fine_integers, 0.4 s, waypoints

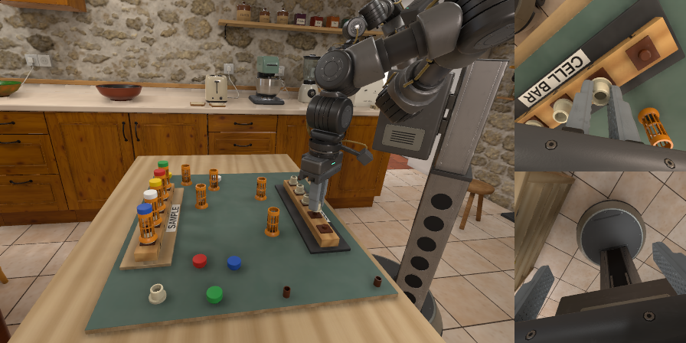R 317 14 1144, 0 0 -100, 0 -100 0, 110. L 143 623 921, 0 0 -100, 8 100 0, 17. Base. Camera -49 1160 1222, 52 -76 -38, -82 -58 5
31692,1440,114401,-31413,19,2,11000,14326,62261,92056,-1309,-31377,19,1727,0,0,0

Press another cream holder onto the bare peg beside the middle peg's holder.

31698,1445,114393,-31413,19,4,11000,14280,62213,90234,-1318,-31361,19,0,-4,-1,-2
